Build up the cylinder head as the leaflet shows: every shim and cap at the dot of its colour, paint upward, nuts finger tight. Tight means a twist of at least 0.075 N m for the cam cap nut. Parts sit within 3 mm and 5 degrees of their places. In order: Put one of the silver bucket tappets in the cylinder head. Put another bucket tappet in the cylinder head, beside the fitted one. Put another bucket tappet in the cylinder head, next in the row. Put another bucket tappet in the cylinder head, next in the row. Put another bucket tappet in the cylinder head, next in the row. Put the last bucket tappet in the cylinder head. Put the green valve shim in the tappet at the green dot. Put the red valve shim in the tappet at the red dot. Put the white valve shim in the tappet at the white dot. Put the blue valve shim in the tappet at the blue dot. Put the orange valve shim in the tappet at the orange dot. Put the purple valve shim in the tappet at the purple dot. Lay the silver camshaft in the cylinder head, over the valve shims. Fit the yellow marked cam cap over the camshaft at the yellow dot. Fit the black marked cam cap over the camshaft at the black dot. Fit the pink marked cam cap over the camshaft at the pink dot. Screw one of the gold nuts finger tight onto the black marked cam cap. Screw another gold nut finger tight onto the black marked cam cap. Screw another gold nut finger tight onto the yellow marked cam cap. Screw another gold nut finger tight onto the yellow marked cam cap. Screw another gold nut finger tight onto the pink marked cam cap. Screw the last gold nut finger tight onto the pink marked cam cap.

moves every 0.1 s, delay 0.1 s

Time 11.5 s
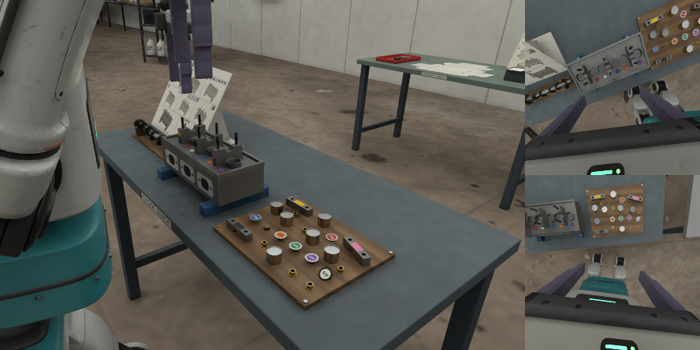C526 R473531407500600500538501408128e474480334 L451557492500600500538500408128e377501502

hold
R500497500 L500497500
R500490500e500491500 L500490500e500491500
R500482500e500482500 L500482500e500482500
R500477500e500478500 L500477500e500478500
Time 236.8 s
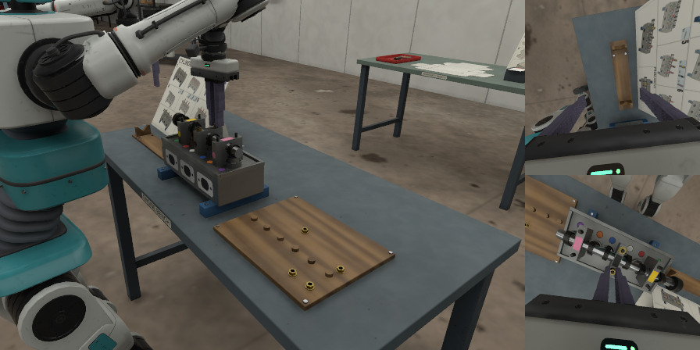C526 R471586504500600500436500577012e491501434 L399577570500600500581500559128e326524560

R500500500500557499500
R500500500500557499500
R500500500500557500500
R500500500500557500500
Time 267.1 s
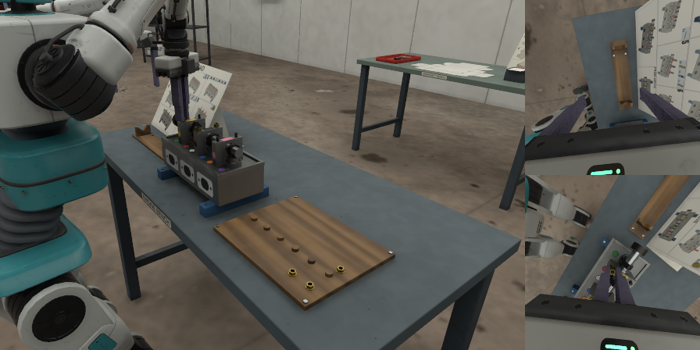C526 R445586516500600500548500588019e464487450 L399577570500600500581500559128e326525560

R500500500500496500500
R500500500500476500500
R500500500500454500500
R501500500500444500500
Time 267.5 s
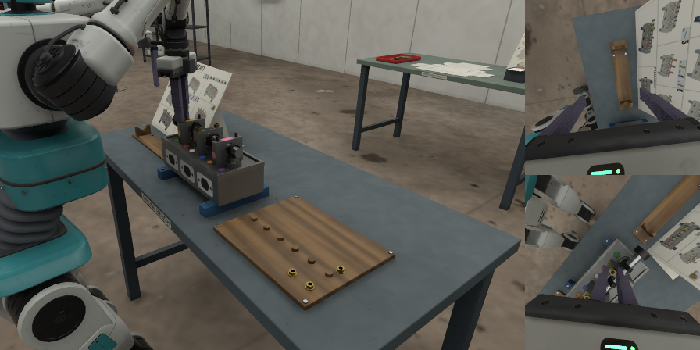C526 R445586516500600500514500599019e467489450 L399577570500600500581500559128e326525560

R500500500500443500500
R500500500500443500500
R500500500500443500500
R500500500500443501500e511513500
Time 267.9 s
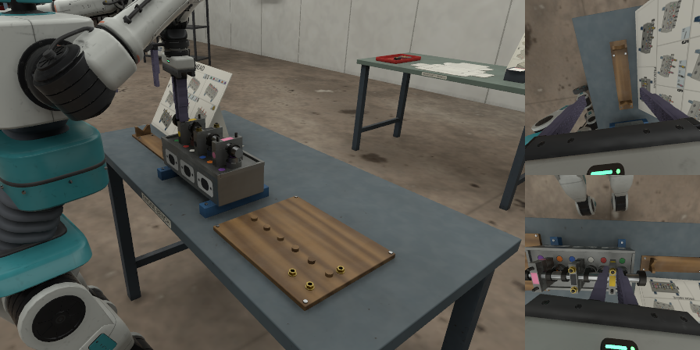C526 R446586516500600500433500574019e474496450 L399577570500600500581500559128e326525560

R500500500500443501500
R500500500500443500500
R500501500500443500500
R500501500500443500500
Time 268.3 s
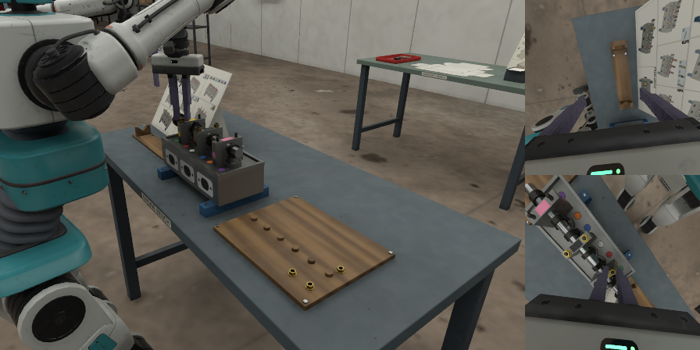C526 R445586516500600500400500507019e478500450 L399577570500600500581500559128e326525560

R500500500500443500500e506510501
R500500500500443500500
R500500500500443500500
R500500500499443500500
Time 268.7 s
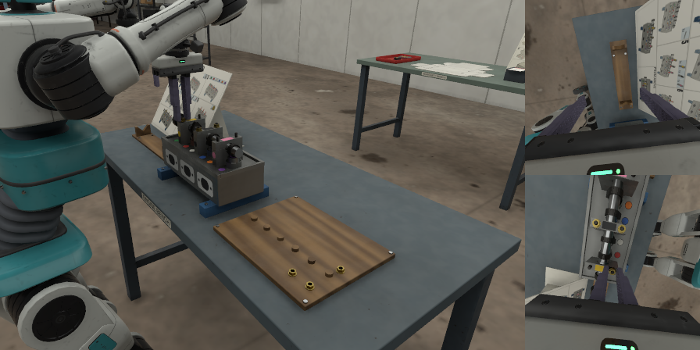C526 R446586516500600500438500421019e482507451 L399577570500600500581500559128e326524560

R500500500499443500500
R500500500500443500500e503509501
R500500500500442500500
R500500500500442500500
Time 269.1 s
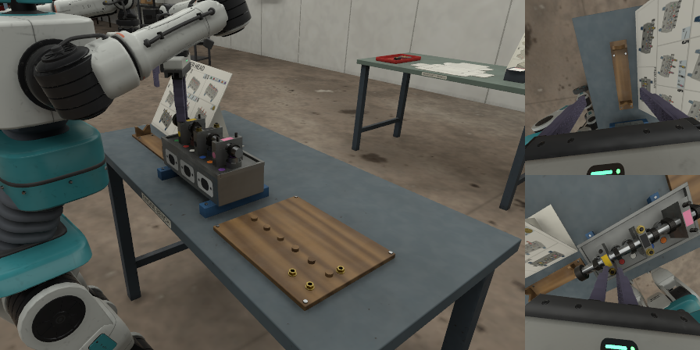C526 R446586516500600500521500402019e483512451 L399577570500600500581500559128e326525560

R500500500500443500500
R500500500499443500500e502507501
R500501500499443500500
R499500501500443500500
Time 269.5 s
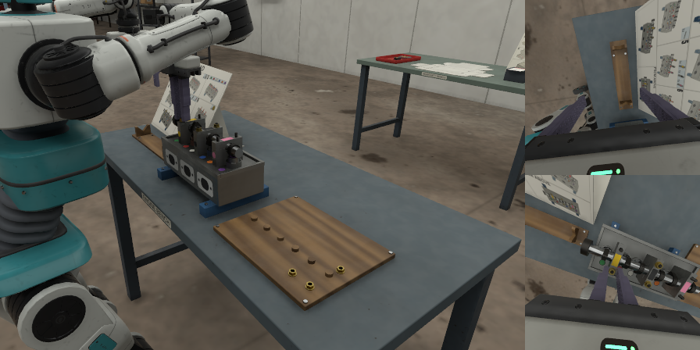C526 R446586516500600500588500453019e484516452 L399577570500600500581500559128e326524560

R500500500500447500481
R500500500500467500500
R500500500500488500500
hold
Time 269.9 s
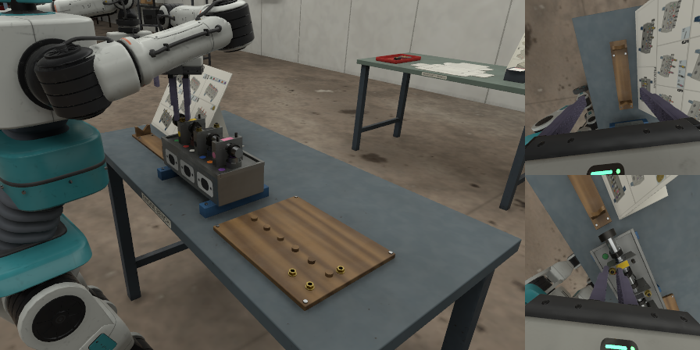C526 R445586516500600500600500503013e485518452 L399577570500600500581500559128e326525560

hold
R500500500
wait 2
R500500500500525500500e498494500
R500500500500549500500
R500500500500556500500
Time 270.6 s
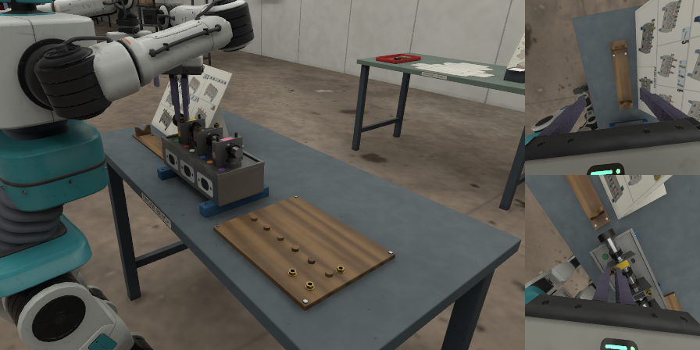C526 R445586516500600500597500477012e485516452 L399577570500600500581500559128e326525560

R500500500500557500500
R500500500500557500500e497490499
R500500500500557500500
R500500500500557500500
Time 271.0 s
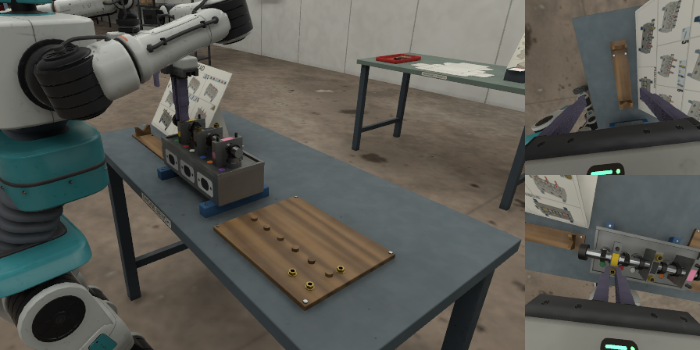C526 R445586516500600500546500411012e483512451 L399577570500600500581500559128e326525560

R500500500500558500500
R500500500500558500500e496488499
R500500500500557500500
R500500500500557499500
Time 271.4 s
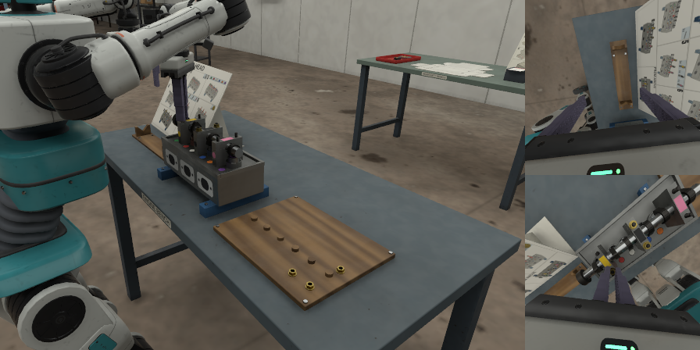C526 R445586516500600500461500408012e482508451 L399577570500600500581500559128e326524560

R500500500500557499500
R500500500500557500500e493487499
R500500500500557500500
R500500500500557499500
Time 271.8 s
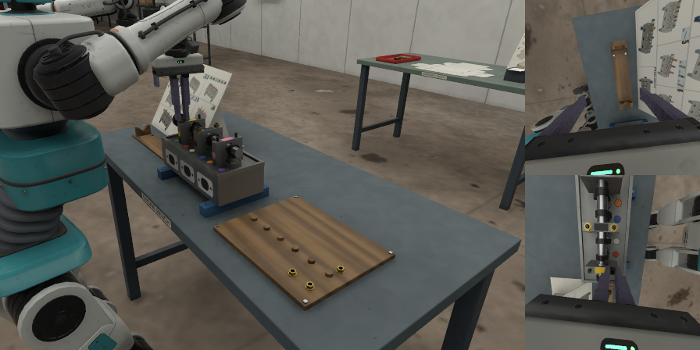C526 R445586516500600500408499460012e480504451 L399577570500600500581500559128e326525560

R500500500500557499500
R500500500500558500500
R500500500500558500500e489484499
R500500500500557499500
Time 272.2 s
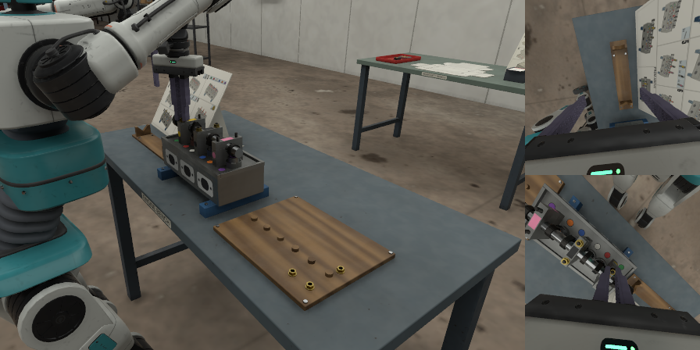C526 R445586516499600500416499555012e475497450 L399577570500600500581500559128e326524560

R500500500500557499500
R500500500500557499500
R500500500500557499500
R500500499500557500500
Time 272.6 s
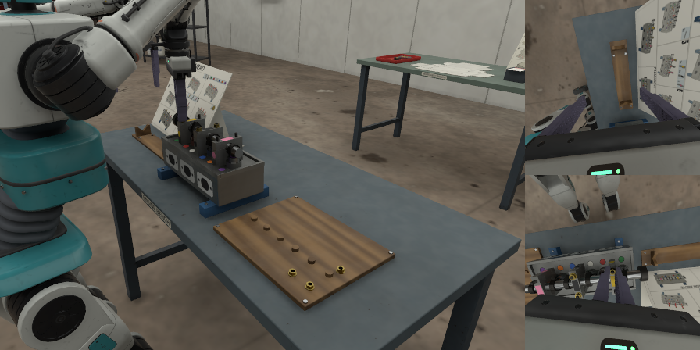C526 R445586516500600500477500597012e471492450 L399577570500600500581500559128e326524560

R500500499500553500510
R501500500499533500507
R500500500499511499500
hold
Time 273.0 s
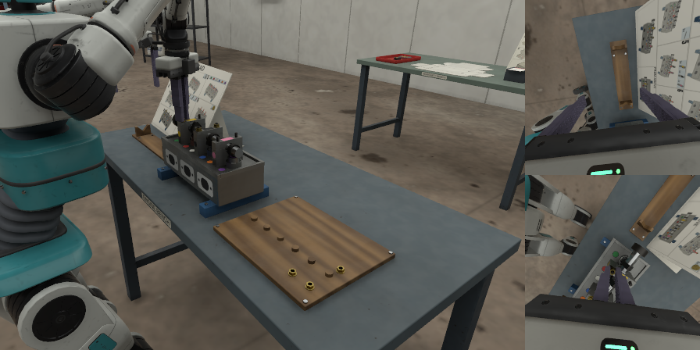C526 R445586516499600500548500588022e465488450 L399577570500600500581500559128e326524560

R500500500500496500500
R500500500500477500500
R501500500500456500500
R501500500500446501500
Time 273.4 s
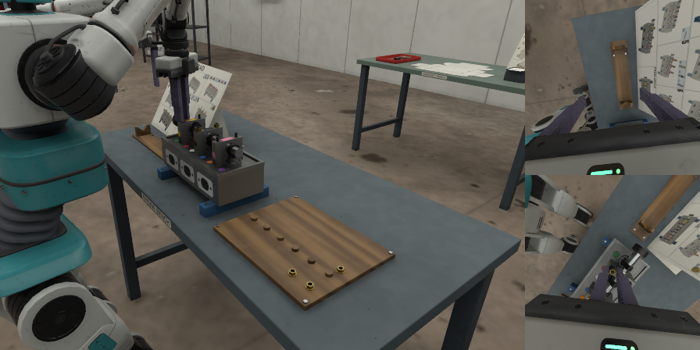C526 R445586516500600500525500597019e468490450 L399577570500600500581500559128e326524560

R500500500500445501500e513512499
R500500500500445500500
R499500500500445500500
R500500500500445500500
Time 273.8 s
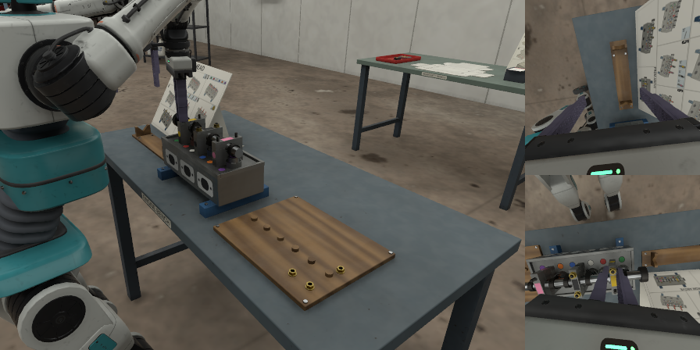C526 R446586516500600500454500589019e472494450 L399577570500600500581500559128e326525560

R501501500500445500500
R500500500500446500500
R499500500500446501500
R500500500500445501500e508511500
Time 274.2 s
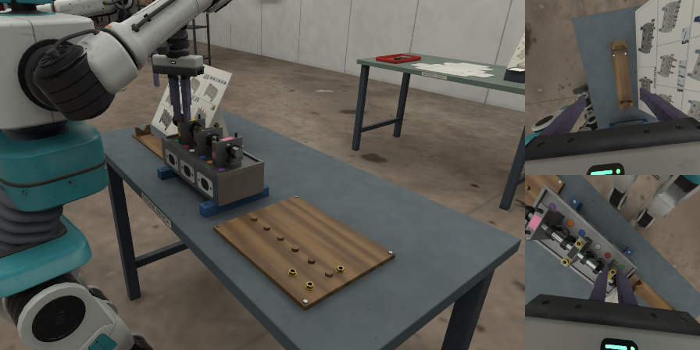C526 R446586516500600500403500525019e477500450 L399577570500600500581500559128e326525560

R501501500500445500500
R500500500500445500500
R499500500500445500500
R500500500500445500500
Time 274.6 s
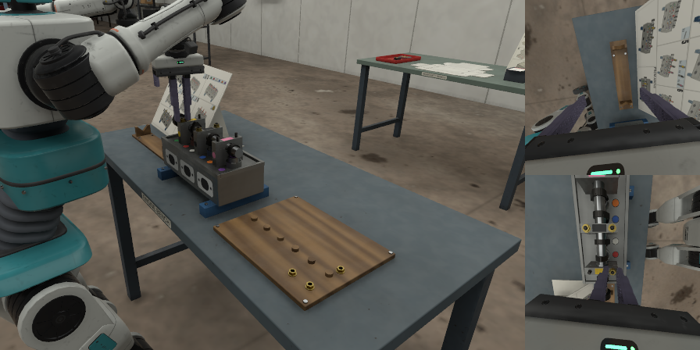C526 R446586516500600500423500437019e481507451 L399577570500600500581500559128e326525560

R500500500500445500500e503508501
R500500500500445500500
R500500500500445500500
R500501500499446500500
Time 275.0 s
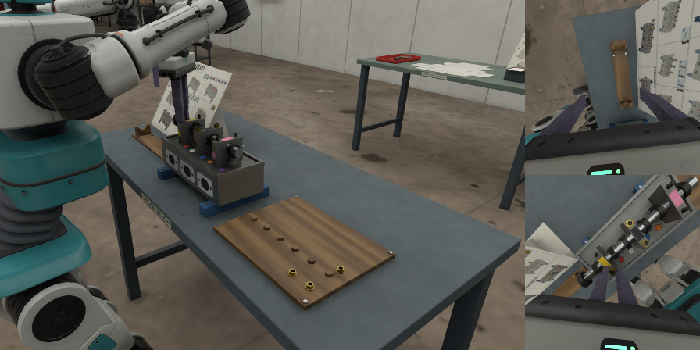C526 R445586516500600500485500401019e483510451 L399577570500600500581500559128e326525560

R500500500499449500489
R500500500500468500500
R500500500500489500500
hold
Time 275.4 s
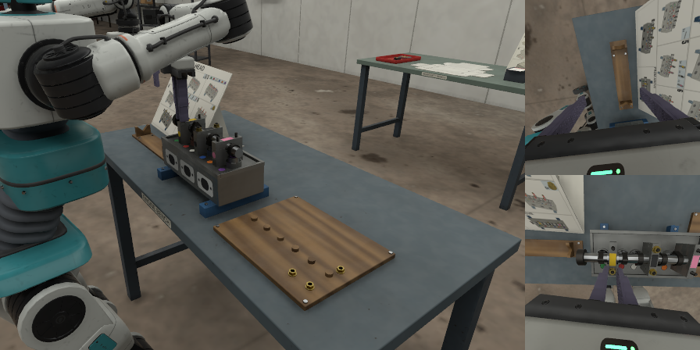C526 R446586516500600500552500415017e484514451 L399577570500600500581500559128e326525560

hold
hold
R500500500500500500495
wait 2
R500500499500525500500e498493500
R500500499500549500500
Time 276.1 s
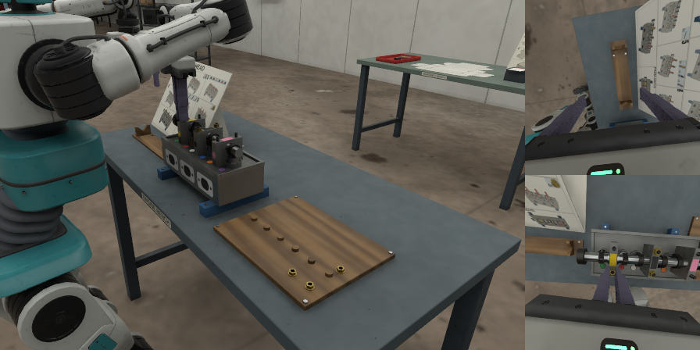C526 R446586516500600500548500412012e484513451 L399577570500600500581500559128e326524560

R499500500500557500500
R499500500500558500500
R499500500500558500500e495488499
R500500500500557500500
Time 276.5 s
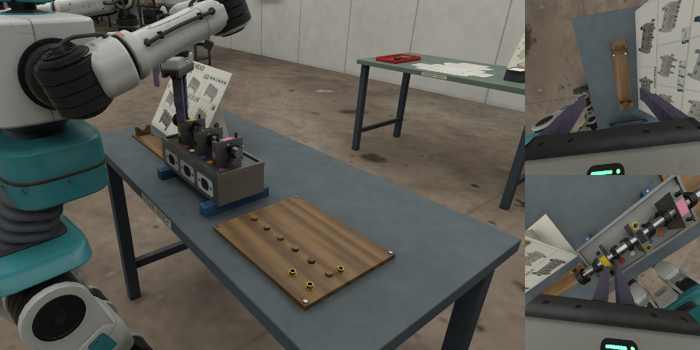C526 R446586516500600500464500407012e482509451 L399577570500600500581500559128e326524560

R500500500500557500500
R500500500500558500500
R500500500500558499500e492486499
R500500500500558499500
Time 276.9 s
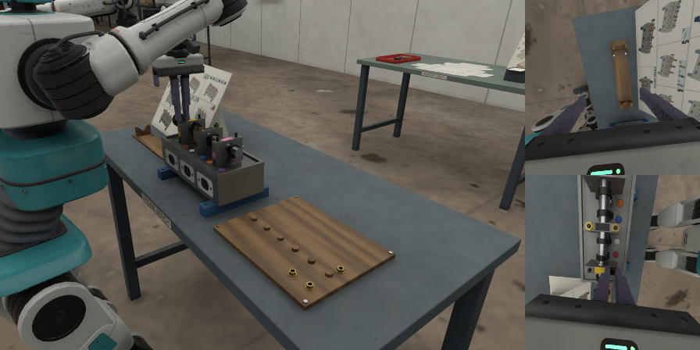C526 R446586516499600500405499468012e480504451 L399577570500600500581500559128e326524560

R500501500500558499500
R500501500500557500500
R500501500500557500500e489485499
R501501500500558499500
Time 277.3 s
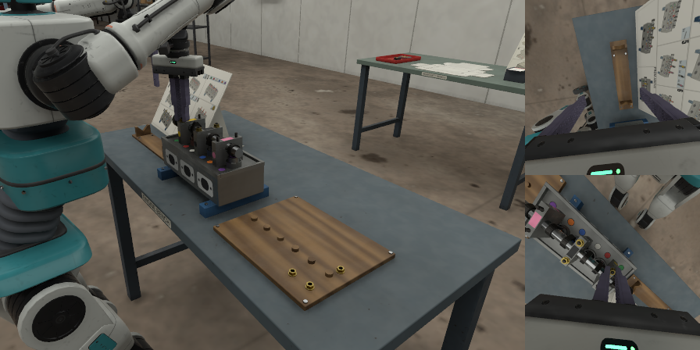C526 R445586516499600500415499552012e476498450 L399577570500600500581500559128e326525560

R501501500500558499500
R501500500500558499500
R501500500500557499500
R501501500500557499500
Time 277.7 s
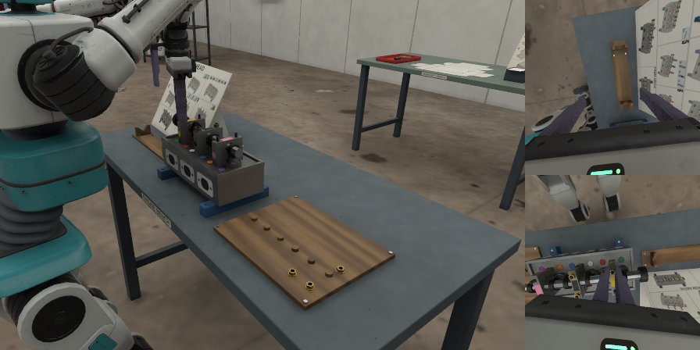C526 R445586516499600500475500597012e472493450 L399577570500600500581500559128e326525560

R501501500499558499500
R501500499499554499500
R501500499500534499500
hold
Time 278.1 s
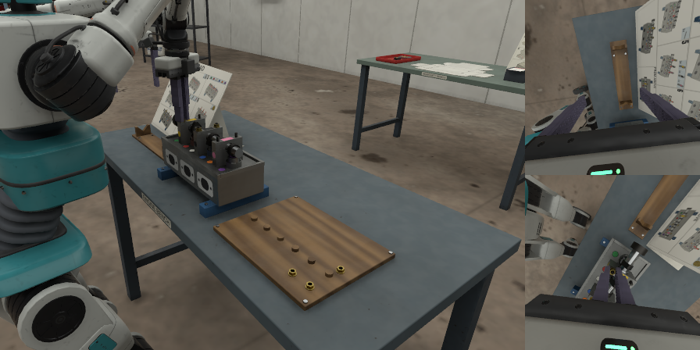C526 R446586516500600500561500579014e464487450 L399577570500600500581500559128e326525560

R500500500500502500500
hold
R500500500500500500510
R500500500500500500509
hold
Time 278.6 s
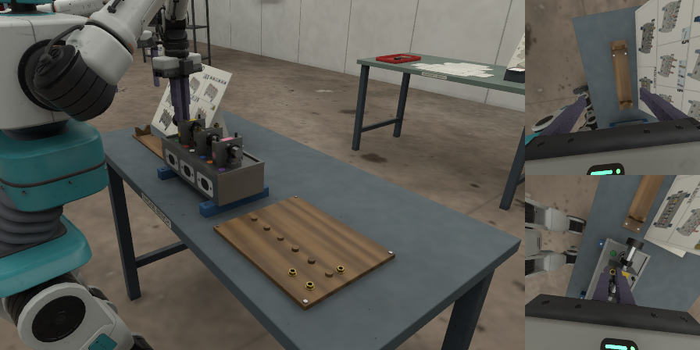C526 R446586516500600500565500576022e464487450 L399577570500600500581500559128e326525560

hold
hold
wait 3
R500492500
R501483498
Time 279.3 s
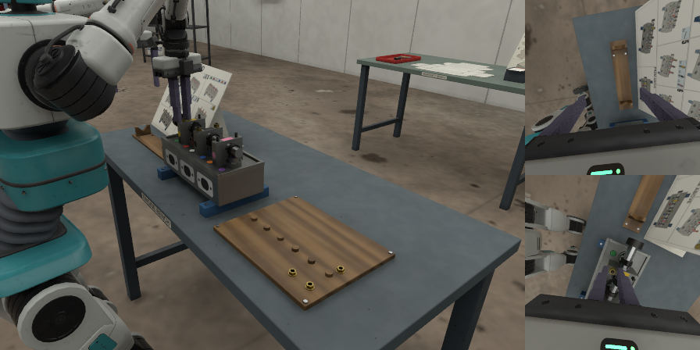C526 R446586516500600500565500576023e464487450 L399577570500600500581500559128e326525560

R506481490500495500500
R512485479500489500500
R520492468500484500500
R525498460499481500500
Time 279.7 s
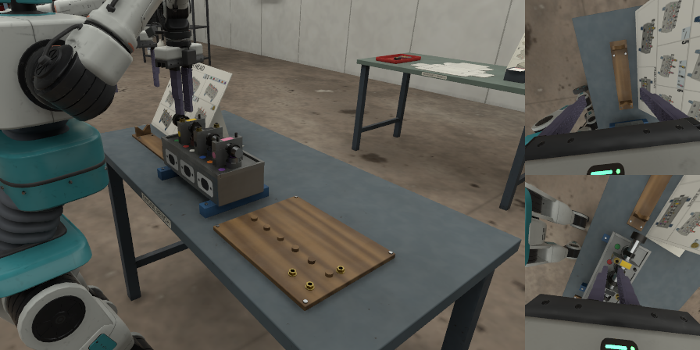C526 R451579507500600501553499585023e469482440 L399577570500600500581500559128e326525560

R527500456499479501500
R528500455499477500500e526497457
R528500454499477500500
R527501455499478500500e529510452
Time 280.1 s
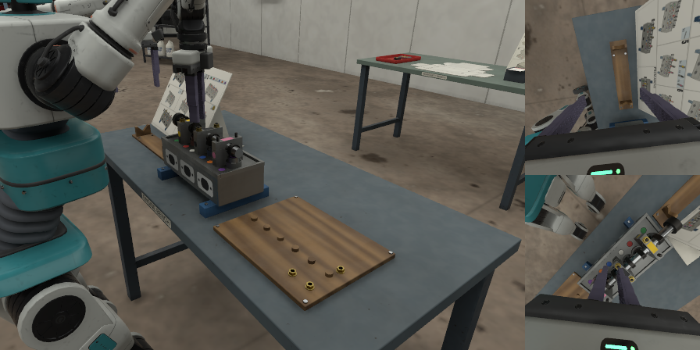C526 R463578488500600500521500598023e481481421 L399577570500600500581500559128e326524560

R527503455499478500500e531520451
R527506455499477500500e529527450
R527510456499477500500e527533449
R527513456499477499500e523539449
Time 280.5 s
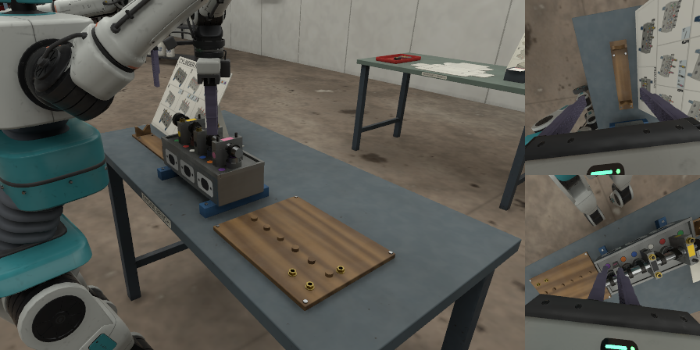C526 R475581468499600501486499599023e494493398 L399577570500600500581500559128e326525560

R526516457499478499500e518544450
R526519458499478500500e511545451
R526520459499478500500e504544452
R526521458499478499500e496541453
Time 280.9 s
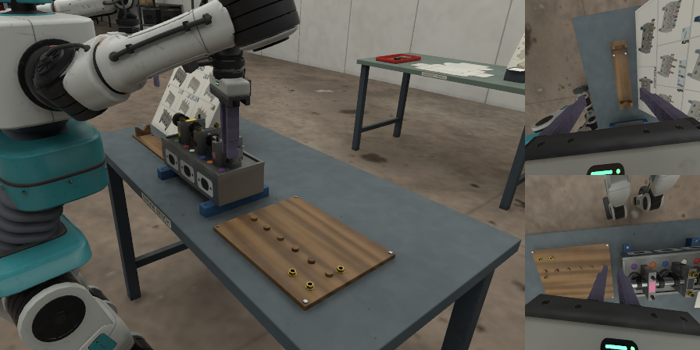C526 R486589449499600501454499589023e499513375 L399577570500600500581500559128e326525560

R526521458499477499500
R525521459499477500500
R526521459499478500500
R526521458499478499500
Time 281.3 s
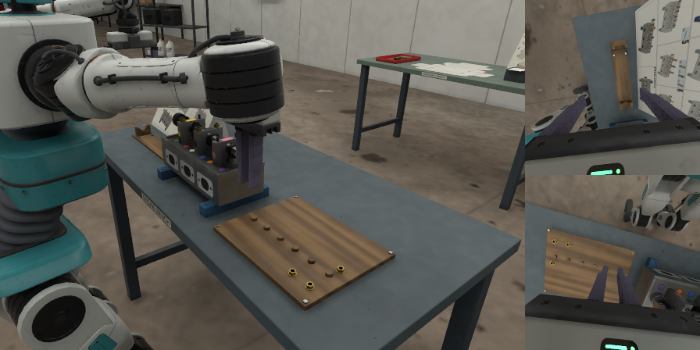C526 R498598431499600501426499568023e493529356 L399577570500600500581500559128e326525560

R526521458499478499500
R526521458499477500500
R526521459500477500500
R525522460500478499500
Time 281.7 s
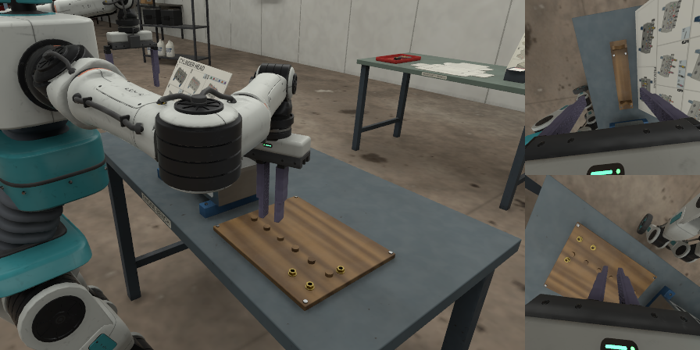C526 R509608413499600501408499539023e481541343 L399577570500600500581500559128e326525560

R521526466499482499500
R516530474499486499500e490501493
R510527485499491500500e497495497
R504520494
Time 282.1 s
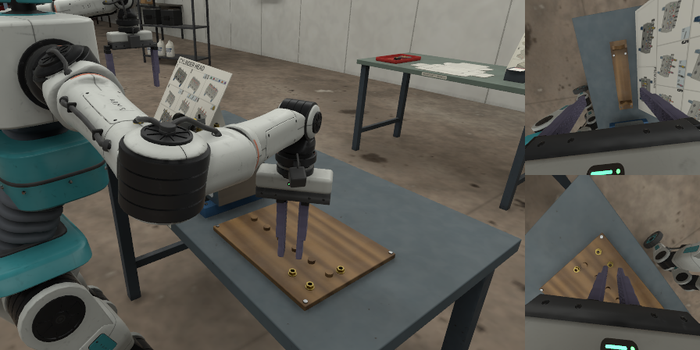C526 R516620401499600500402499518023e476543338 L399577570500600500581500559128e326524560

R501510499500499499500
R500503500
hold
hold
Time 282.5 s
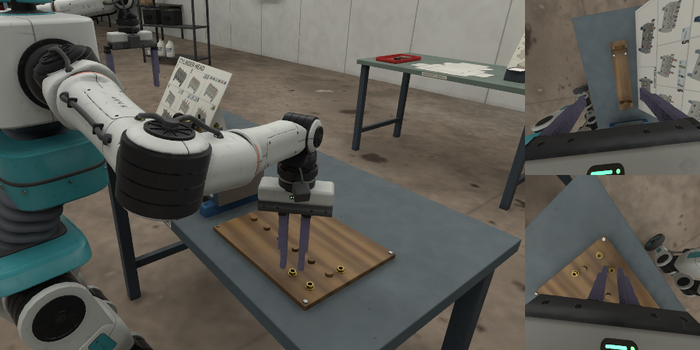C526 R516622400500600500401500517023e476543338 L399577570500600500581500559128e326524560

hold
R501504501
R501509502
R501511502
R500509501e504494502
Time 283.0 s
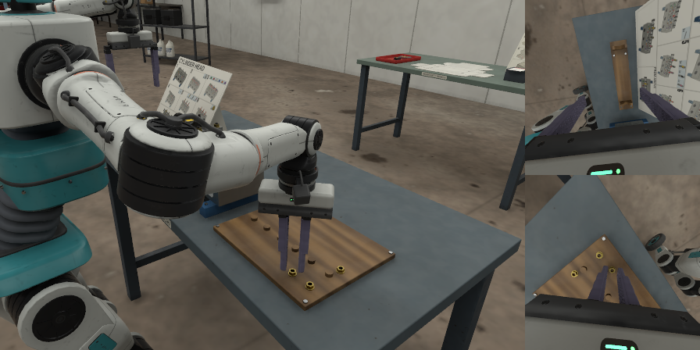C526 R516624401500600500401500517023e477542339 L399577570500600500581500559128e326524560

R500505500
hold
hold
R500500500500500500478
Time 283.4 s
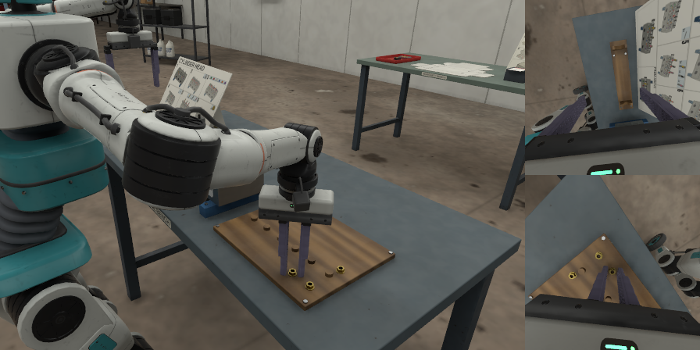C526 R517627401500600500401500517023e478541340 L399577570500600500581500559128e326525560

hold
hold
hold
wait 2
R500490500
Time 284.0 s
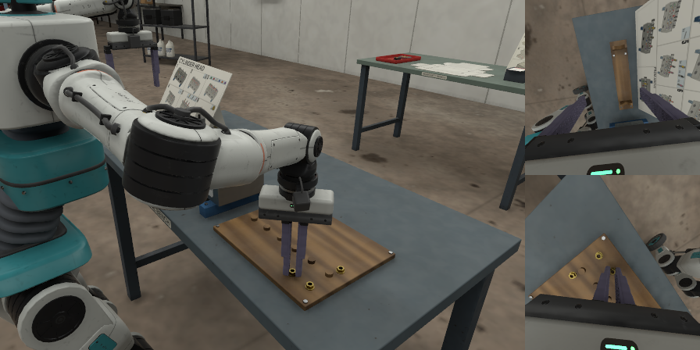C526 R517627401500600500401500517012e478541340 L399577570500600500581500559128e326525560

R498480503500498500500
R493472513500490500500
R488469525500480500500
R483471535500472501500
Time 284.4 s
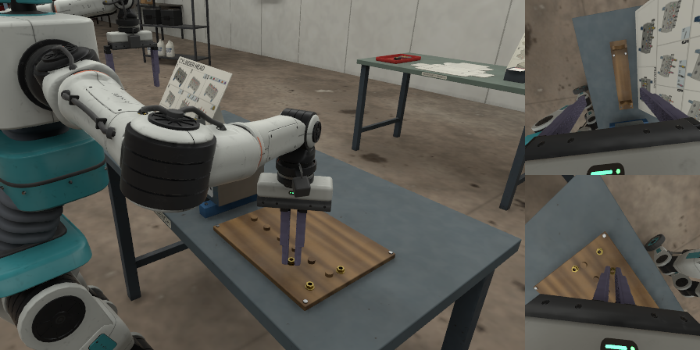C526 R515617405501600500400501507012e479540340 L399577570500600500581500559128e326525560

R479474542499467501500
R478476545500464500500
R478477545500464500500
R478476545500464501500e527479537
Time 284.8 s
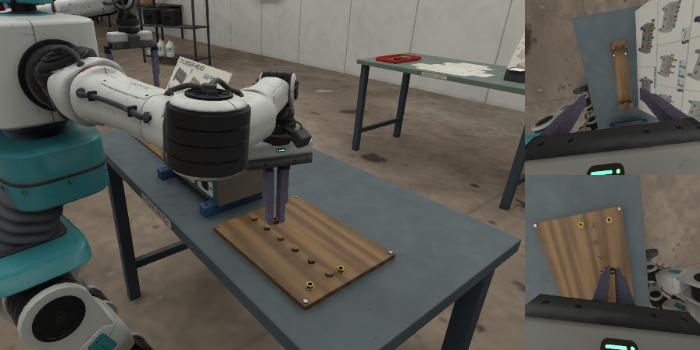C526 R506606424501600500410501457012e491534352 L399577570500600500581500559128e326525560

R478476545500464501500e525475539
R479476545501465501500e521475541
R478477545501465501500e518477545
R478476545501465500500e514477546
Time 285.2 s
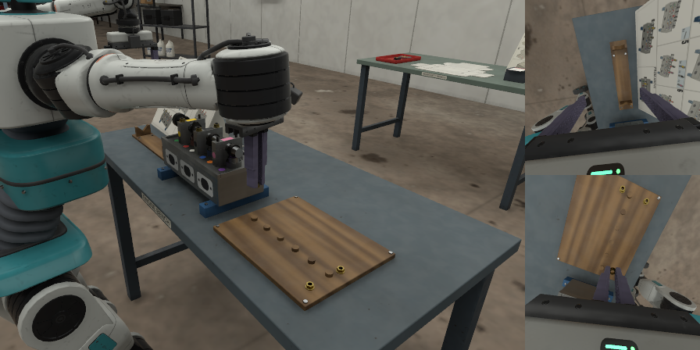C526 R496595443500600500446500416012e501523371 L399577570500600500581500559128e326524560

R478477545500464500500e511479548
R479477545500464501500e507480549
R478479546500465501500e503481549
R477482547501464500500e500485550
